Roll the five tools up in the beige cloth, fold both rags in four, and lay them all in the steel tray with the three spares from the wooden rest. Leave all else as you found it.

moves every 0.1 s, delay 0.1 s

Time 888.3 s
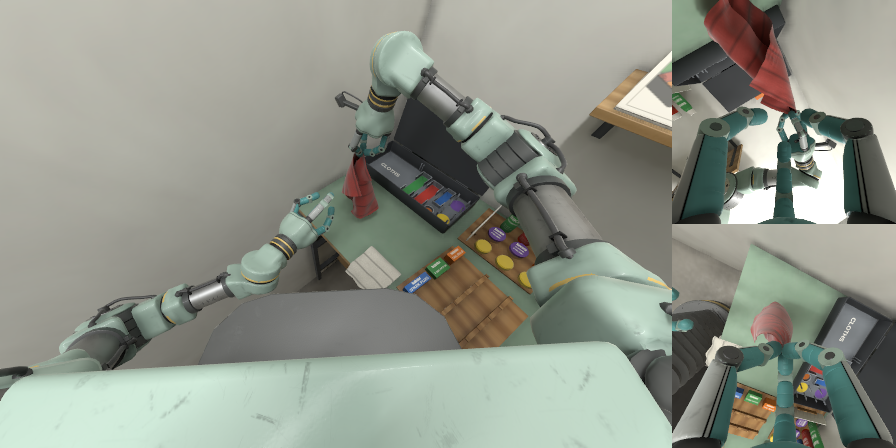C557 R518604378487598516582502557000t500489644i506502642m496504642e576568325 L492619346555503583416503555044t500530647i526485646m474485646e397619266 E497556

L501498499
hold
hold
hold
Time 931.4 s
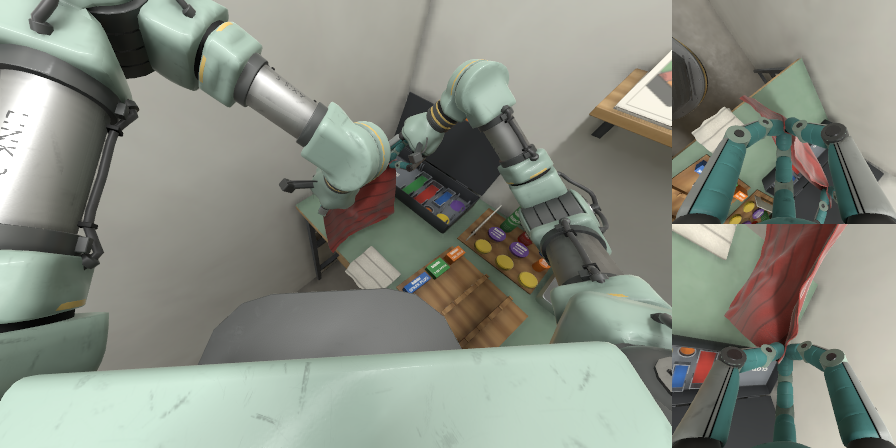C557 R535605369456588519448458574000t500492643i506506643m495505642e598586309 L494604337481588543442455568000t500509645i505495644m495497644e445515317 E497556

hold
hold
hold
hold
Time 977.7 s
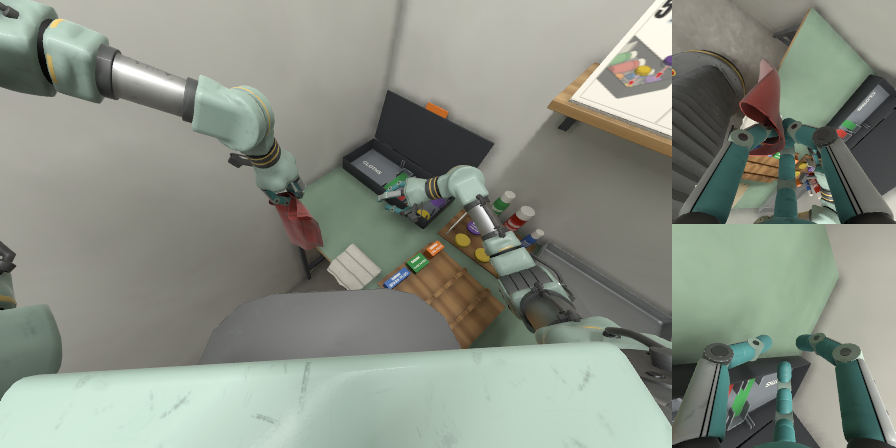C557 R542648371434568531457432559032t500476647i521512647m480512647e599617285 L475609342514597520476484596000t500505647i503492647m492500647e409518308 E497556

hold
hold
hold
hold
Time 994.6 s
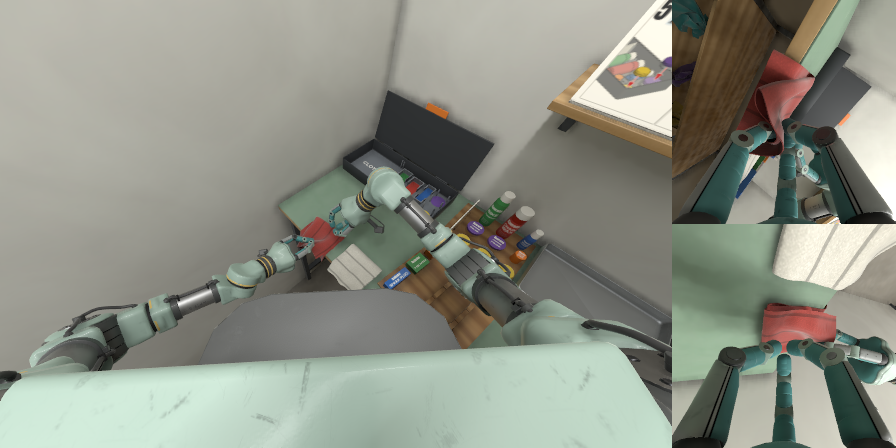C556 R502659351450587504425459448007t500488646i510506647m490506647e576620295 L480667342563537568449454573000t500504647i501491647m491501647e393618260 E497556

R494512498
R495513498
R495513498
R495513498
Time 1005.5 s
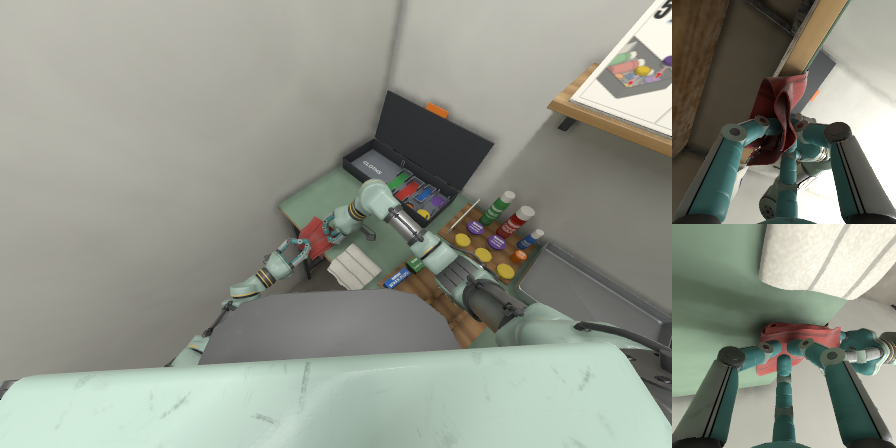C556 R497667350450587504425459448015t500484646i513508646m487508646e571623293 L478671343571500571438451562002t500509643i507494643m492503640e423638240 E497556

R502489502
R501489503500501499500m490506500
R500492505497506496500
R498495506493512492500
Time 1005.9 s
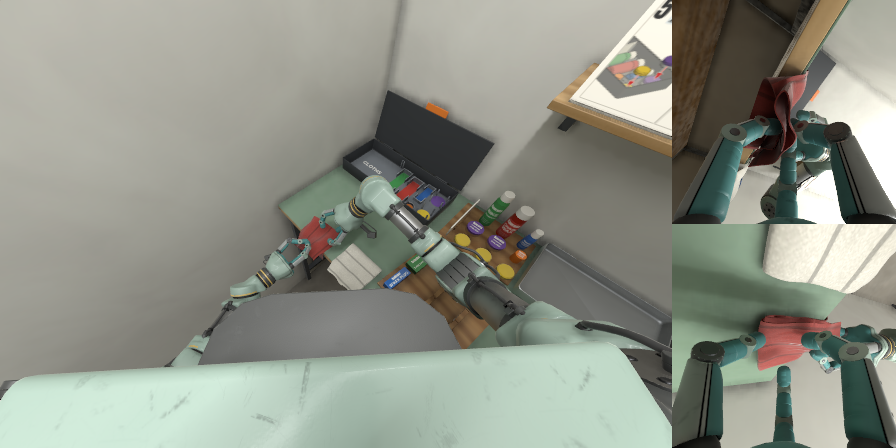C556 R498665351451587504424460449048t500467646i527516647m472516647e571622294 L478671343571500571438451562002t500509643i507494643m492503640e423638240 E497556

R496498507491516489500
R495499508490518488500e476489517
R496500508490519487500e474488517
R496499508490519487500e472486517
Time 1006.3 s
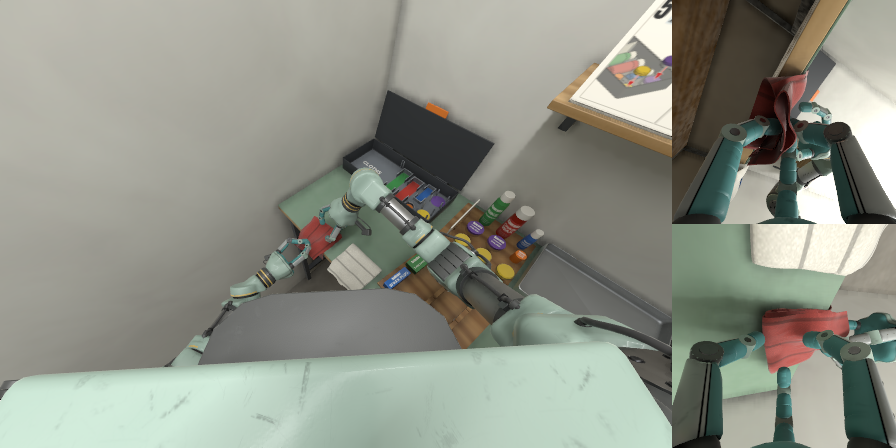C556 R497664354462592503413465467050t500467646i528517647m471516647e567619299 L478671343571500571438451562002t500509643i507494643m492503640e423638240 E497556

R496499508490520487500
R496499508489520487500
R496500508489519488500
R496500508490519488500
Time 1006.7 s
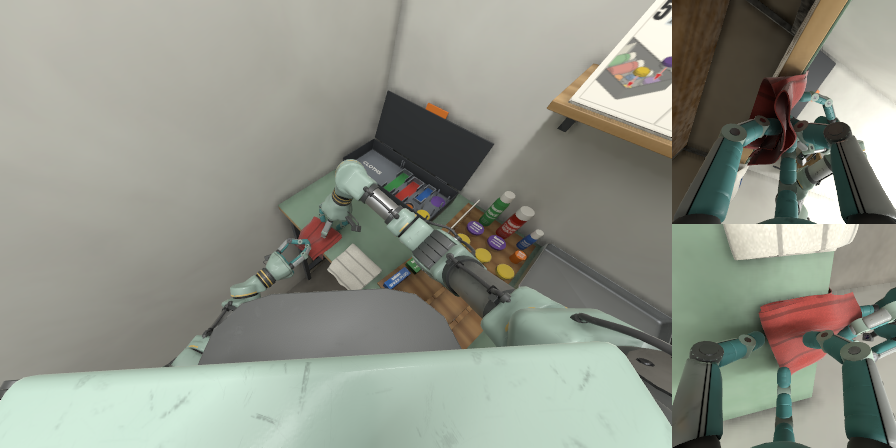C556 R496665357478597497403477494050t500467646i528517647m471516647e556613306 L478672343571500571438451562002t500509643i507494643m492503640e423638240 E497556

R497501507490519487500
R497502506490518488500
R498503504493513491500
R499503503
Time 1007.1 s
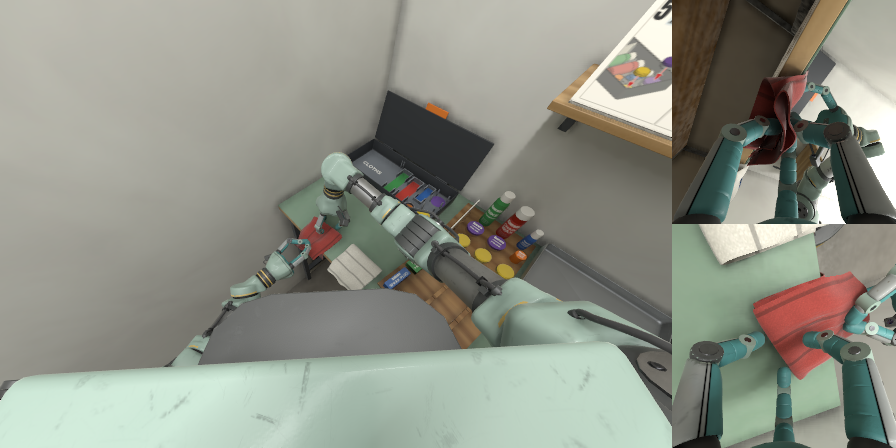C556 R495666359489599490402491515050t500467646i528517647m471516647e546606310 L478672343571500571438451562002t500509643i507494643m492503640e423638240 E497556

R500505501
R501505501
R501506500
R501506499
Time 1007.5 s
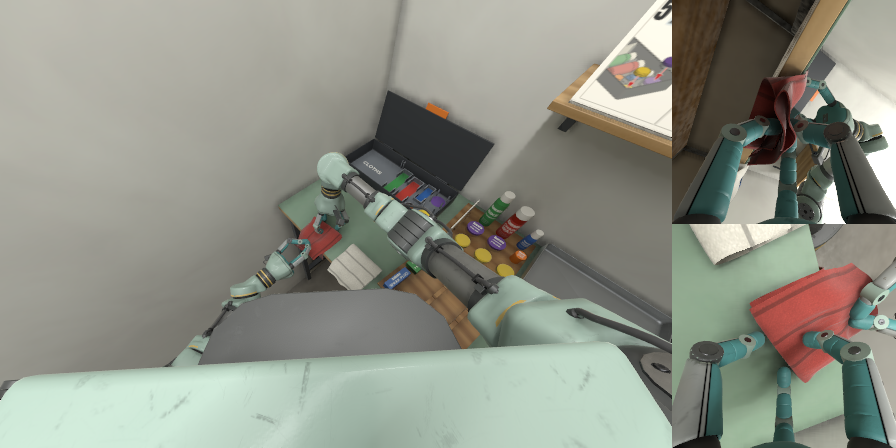C556 R495668360491599489402493518050t500467646i528517647m471516647e544605311 L478672342571500571438451562002t500509643i507494643m492503640e423638240 E497556

R500504499 L501499499
hold
R501500499
hold
hold
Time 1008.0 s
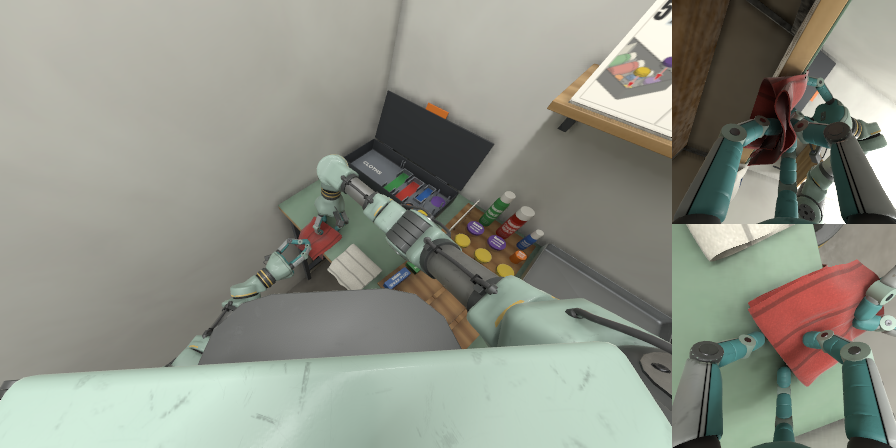C556 R495670360491599489402493518049t500467646i528517647m472516646e543605311 L478672342571500571438451562002t500509643i507494643m492503640e423638240 E497556

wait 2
Rt500500501
hold
R501499498501500499500
R501499498502500498500
R500499498t500503499i496498499m503498499
R500499497t500509498i489494497m510494497
R499499497t500516494i480488492m520489492
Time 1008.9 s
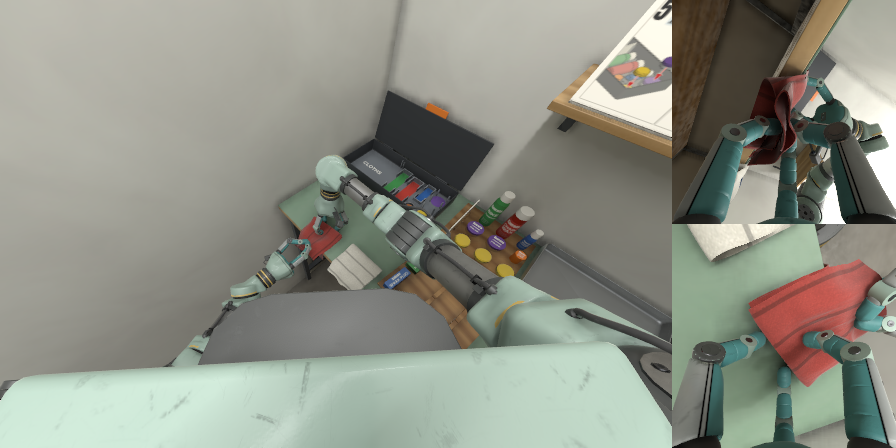C556 R495670360493599491402494518048t500468647i528516647m472516646e543606311 L478672343571500571438451562002t500509643i507494643m492503640e423638240 E497556

R499499496500500501500t500523490i472484484m528484485
Rt500515494i483490491m517490492
R499498496499500501500t500504500i496497500m504497500
R499498497499500501500t500496504i504503505m495504505
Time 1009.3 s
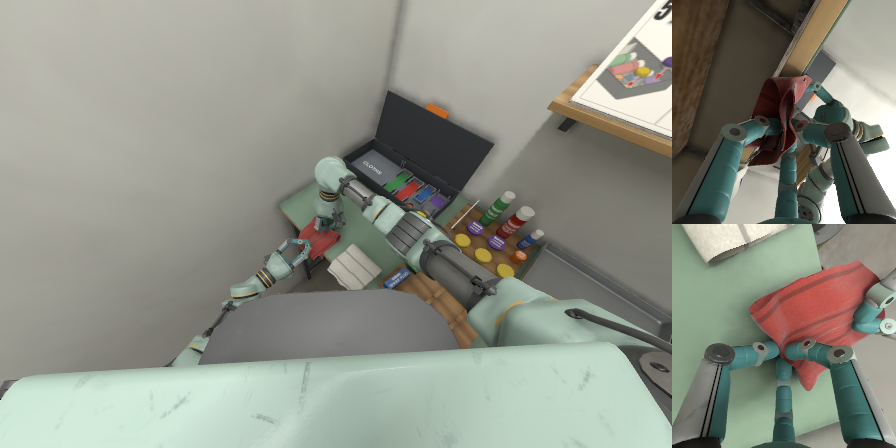C556 R494670359492599491402494517006t500486640i509505639m491504638e543606310 L478672342571500571438451562002t500509643i507494643m492503641e423638240 E497556

R499498496499500501500t500492505i507506506m492506506
R499498497499500502500t500494504i506505505
R499499496498500502500t500498502i503502502m497502503
Ri501500501
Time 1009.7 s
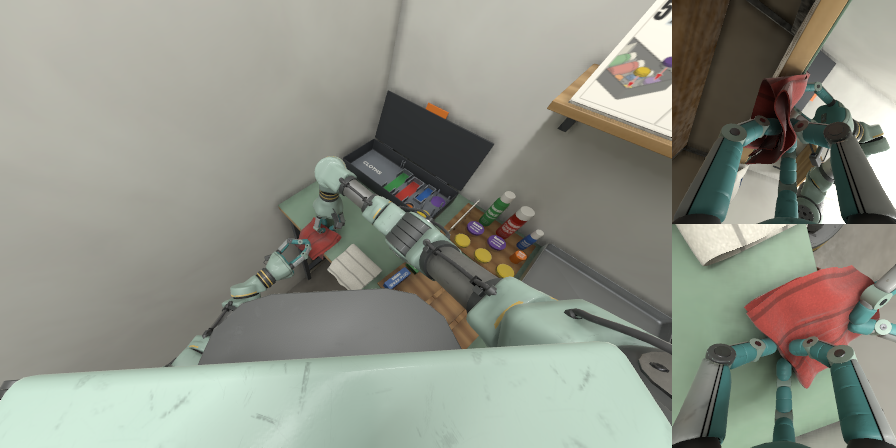C556 R493670359491599490402493518019t500481645i514508644m485508644e543607310 L478672342571500571438451562002t500509643i507494643m492503640e423638240 E497556

R500499497498500501500t500500501i501501501m499501501
R499498497498500502500t500501500i500500501m500500501
R499498496498500502500t500506498i493496497m506496497
R499498496498500502500t500513494i484490491m516491491
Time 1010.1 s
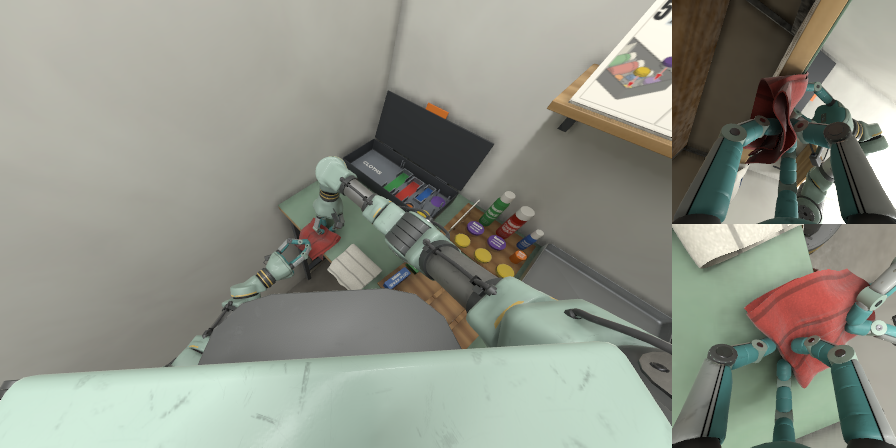C556 R493670358490599487402492518021t500481646i516509646m484509645e542606310 L478672342571500571438451562002t500509643i507494643m492503640e423638240 E497556

R499498496498500502500t500518491i478487486m522488486
R500498497498500502500t500517491i479488485m521488486
R500498497t500516491i479489485m520489486
R500498497t500517490i478489484m521489485
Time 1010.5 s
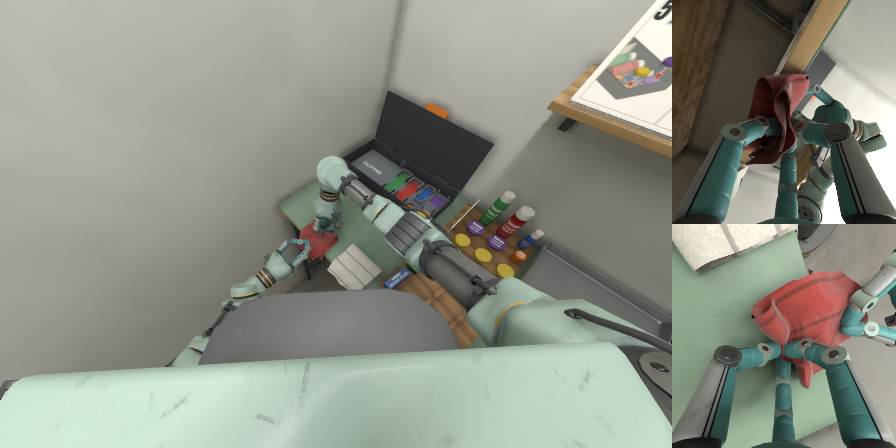C556 R492670357487598485402490518003t500489643i508503642m492504641e542606310 L478672342571500571438451562002t500509643i507494643m492503640e423638240 E497556

R499498496t500518489
R499498496i477488483m522488484
R499498496t500519489i476488482m523488483
R499498497t500519488i476487481m523488482
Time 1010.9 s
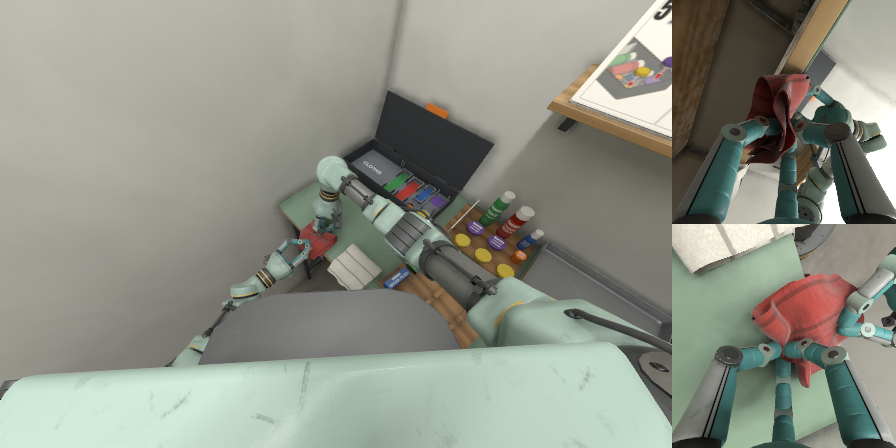C556 R492670357487598484402490518002t500490643i508503642m492504642e542606310 L478672342571500571438451562002t500509643i507494643m492503640e423638240 E497556

hold
R500499498t500520488i475487481m524487482
hold
hold
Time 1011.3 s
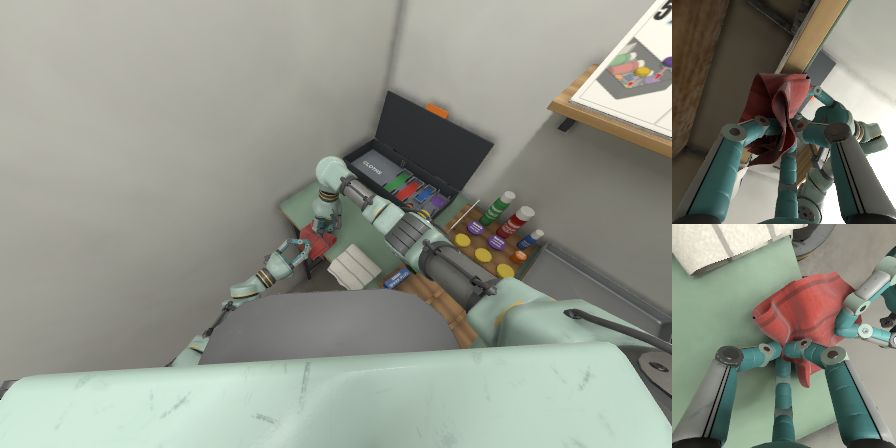C556 R491670356487598484402490518002t500490643i508503642m492504642e542607310 L478672343571500571438451562002t500509643i507494643m492503640e423638240 E497556

Rt500520487i475487480m524487481
Rt500521487
hold
hold
Ri474486479
Rm525487480
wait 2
R501495498
R501492499
R501489499
R502489499
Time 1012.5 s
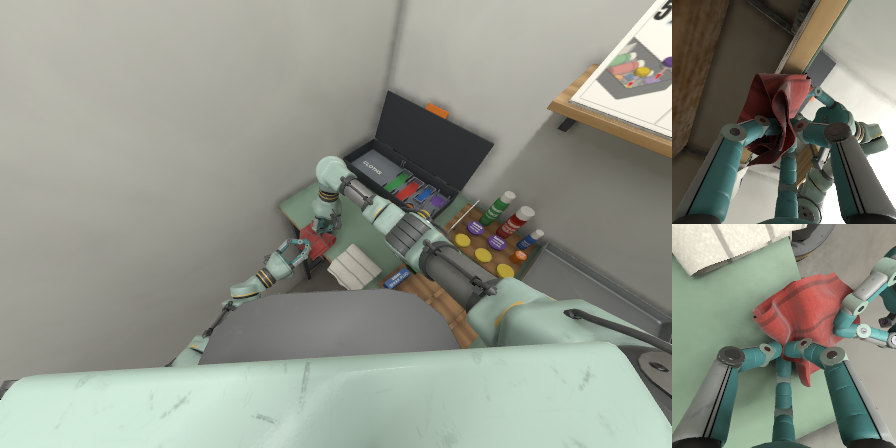C556 R491669356487598484402490518002t500490644i508503643m492504642e542607310 L478672342571500571438451562002t500509643i507494643m492503640e423638240 E497556

R502488499
R502488499
R502488499
R501489500
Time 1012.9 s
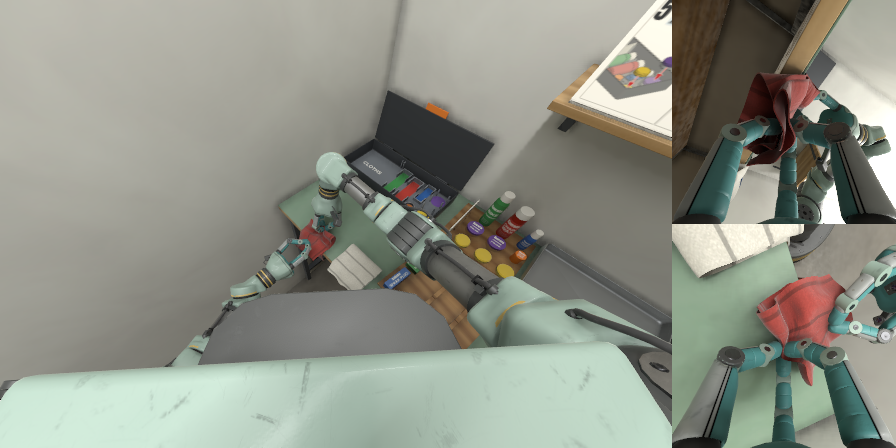C556 R491666356487598484402490518002t500490644i508503643m492504642e543606310 L478672342571500571438451562002t500509643i507494643m492503640e423638240 E497556

R501492499
hold
R501497499
hold
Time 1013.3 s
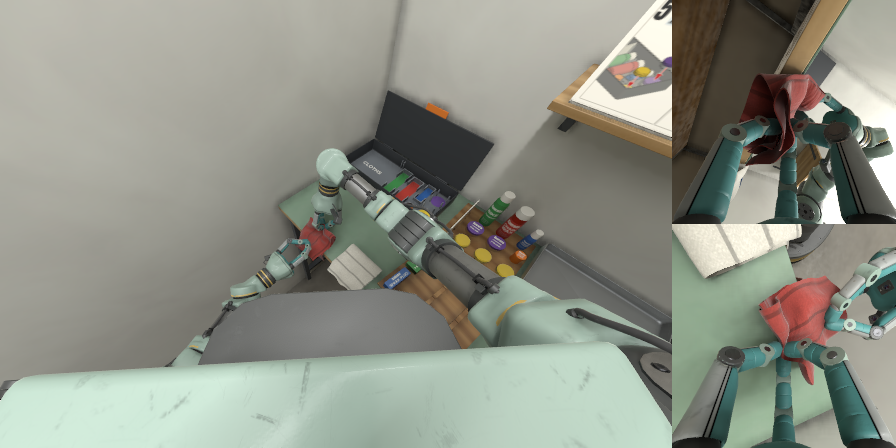C556 R492664356487598484402490518002t500490644i508503643m492504642e544606311 L478672342571500571438451562002t500509643i507494643m492503640e423638240 E497556

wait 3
L500498499t500483490i476516481m522506485
L500498498t500484490i477515482m521505486
Lt500486492i479514485m518506489
Lt500494497i489508494m508501497
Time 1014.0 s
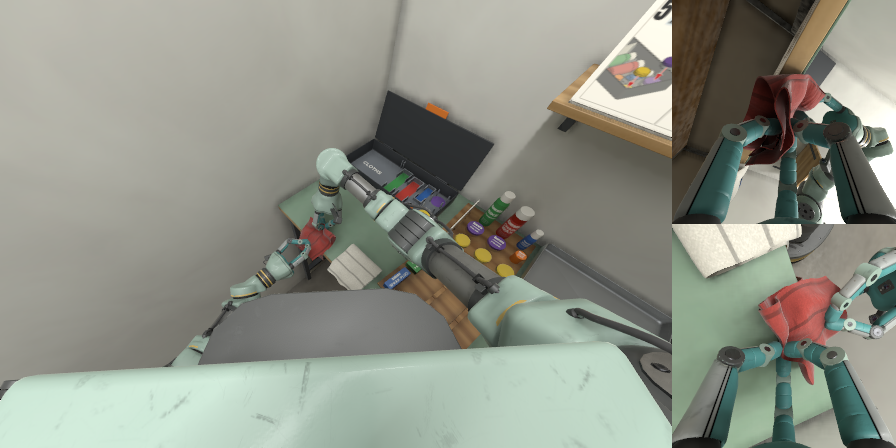C556 R492664357487598484402490518002t500490644i508503643m492504642e544606311 L478672342571500571438451562002t500509643i507494643m492503641e423638240 E497556

L500498499t500506502i504499501m494493504
Lt500510503i509496503m490490505
L500498499t500510503i510496503m489489506
Li509496502m493489504
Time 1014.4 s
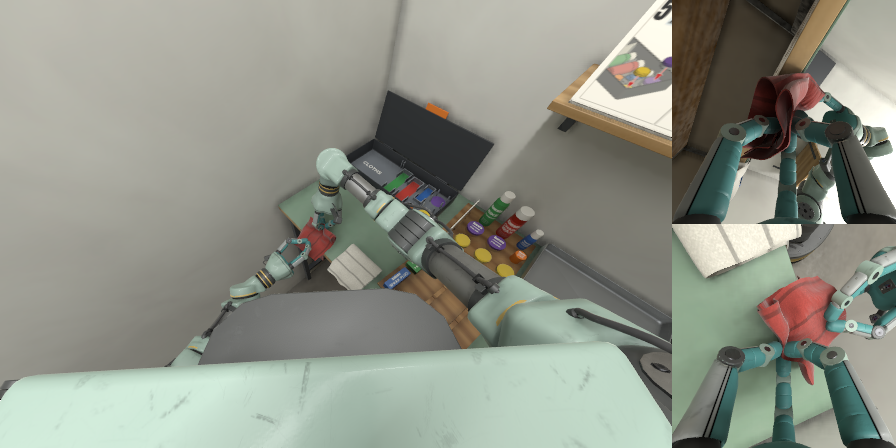C556 R492664357487598484402490518002t500490644i508503643m492504642e544606311 L478672342571500571438451562010t500514645i510493645m488499643e423638240 E497556

Lt500505501i506497501m496493502
Lt500502500i503498500m499497500
L500498499
hold
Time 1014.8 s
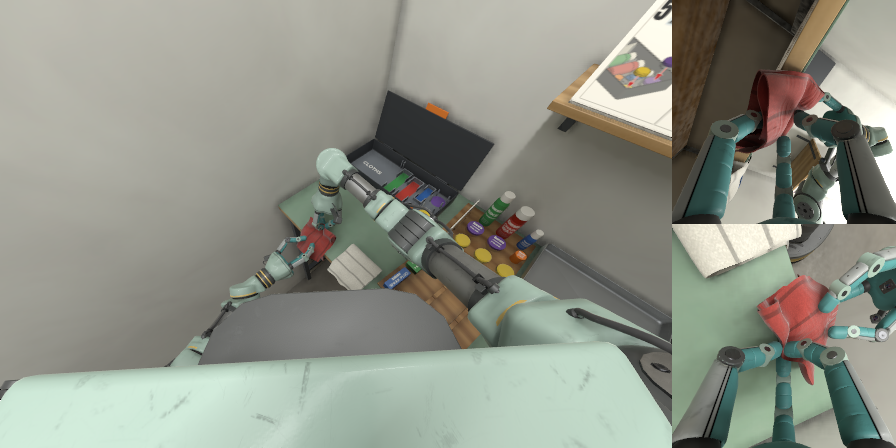C556 R492664356487598484402490518002t500490644i508503643m492504642e544606311 L478671342571500571438451562028t500522647i519489647m481489647e423638240 E497556

Lt500503500i502499500m497499500
hold
L501498498
hold
L499498497
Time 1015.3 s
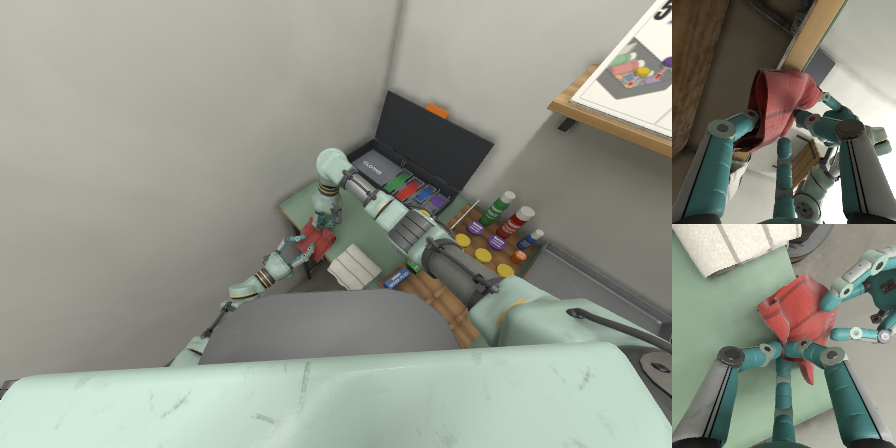C556 R492664356487598484402490518002t500490644i508503643m492504642e544606311 L478671342571500571438452562033t500525647i521488647m479488647e422638239 E497556

L495497494
L492497491
L490496489
R502495498501500500500 L490496489
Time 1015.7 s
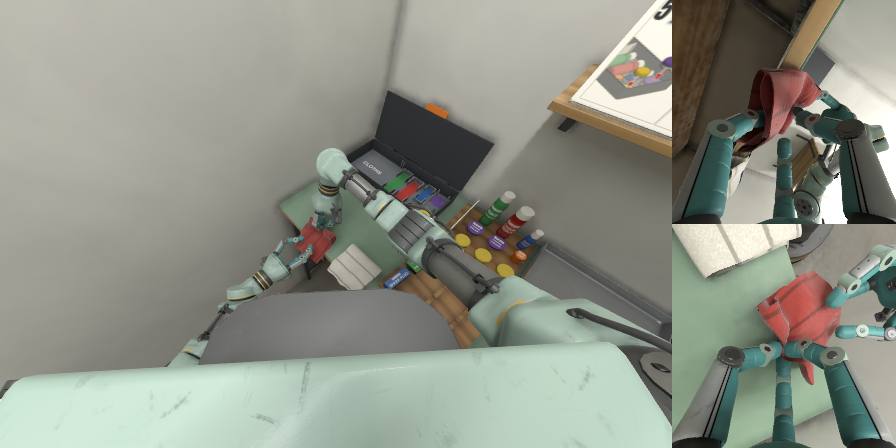C557 R491664356487598484402490518002t500490644i508503643m492504642e544606311 L476671340571500571438451562034t500525647i521488647m478488647e420638237 E497556

R503491499503501500500 L490496489
R505487499504501499500 L490496489
R506484499505500499500 L490496489
R507483499505500499500 L490496488
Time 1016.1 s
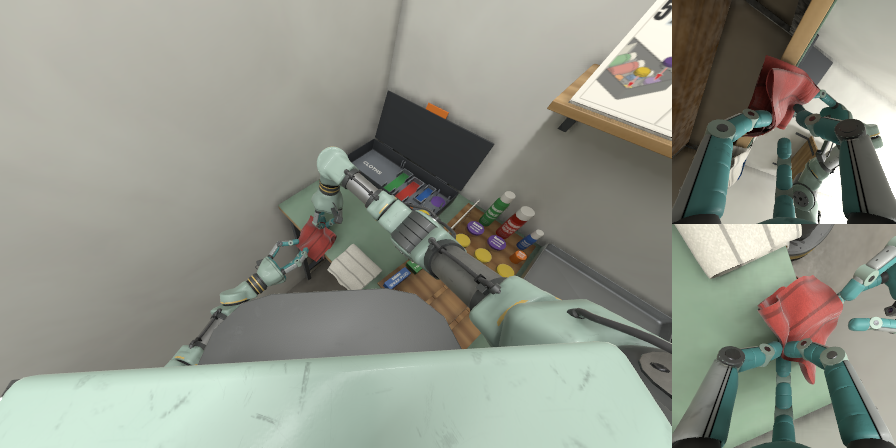C556 R492661357487598487402490518002t500490644i508503643m492504642e546606311 L472670337571500571438451562034t500525647i521488647m478488647e418637235 E497556

R506483498505500499500 L490496489
R506483499505500499500 L492497490
R506483499505500498500
R506483499506500499500 L498498497
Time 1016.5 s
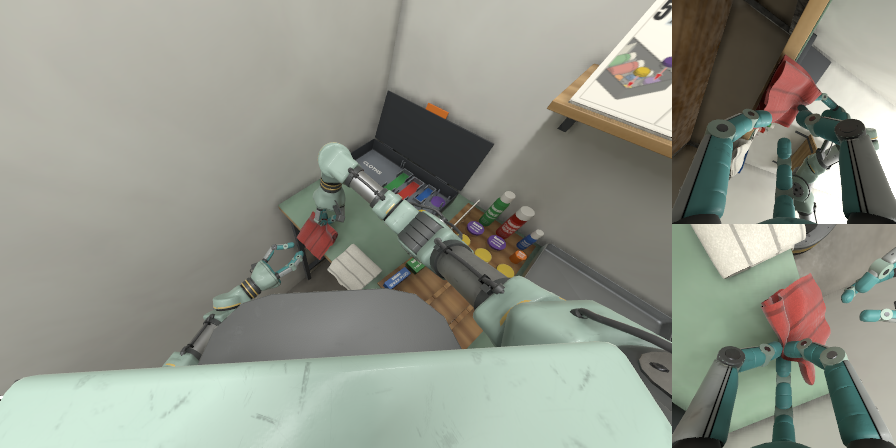C556 R494656357489599493402490518002t500490644i508503643m492504642e549607311 L469669334571500571438452562034t500525647i521488647m478488647e416636231 E497556

R506483499506500499500
R507483499505501499500
R506483499505501499500
R506483500505501499500
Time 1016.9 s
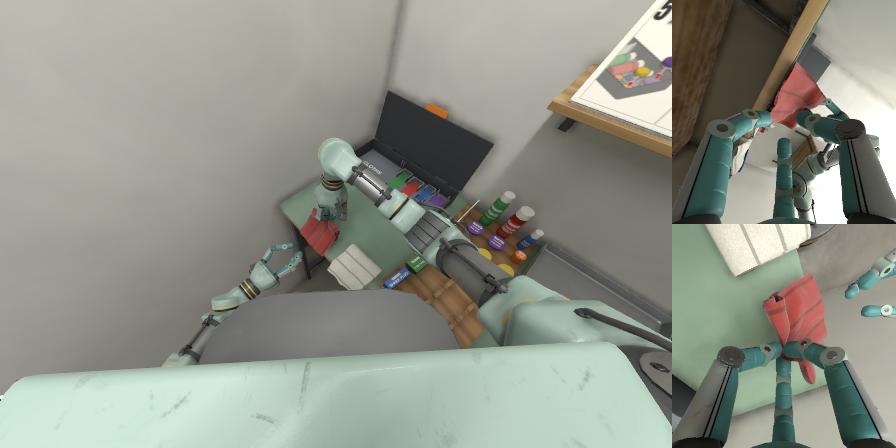C556 R496651357490600500402490517002t500490644i508503643m492504642e553607311 L469669333571500571438452562034t500525647i521488647m478488647e415636231 E497556

R506483500505500498500
R506483500505500498500
R505483499506500499500
R506484499506500499500
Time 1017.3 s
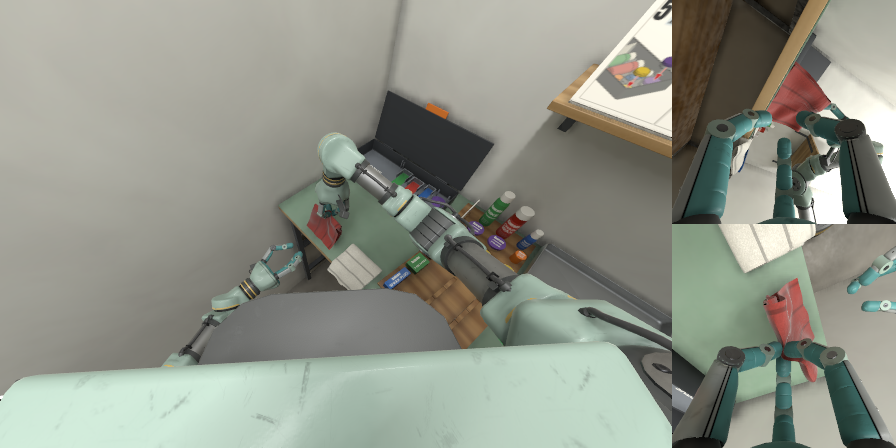C556 R497646358492600505402491517002t500490644i508504643m492504642e556605312 L469669333571500571438451562034t500525647i521488647m478488647e415636231 E497556

R506484499506500499500
R506486499e503499502
Re501500501
R502495499501500500500
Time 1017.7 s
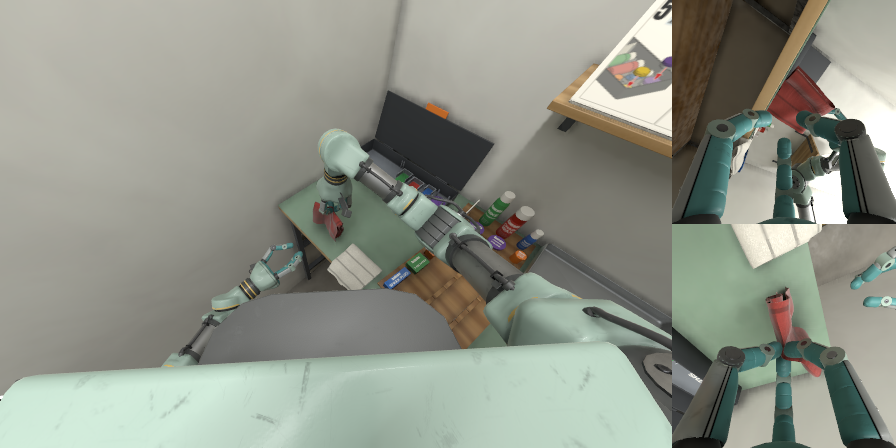C556 R499641358493599512402491517002t500490644i508504643m492504642e558604313 L469669333571500571438451562034t500525647i521488647m478488647e415636231 E497556

R501497499
hold
hold
hold
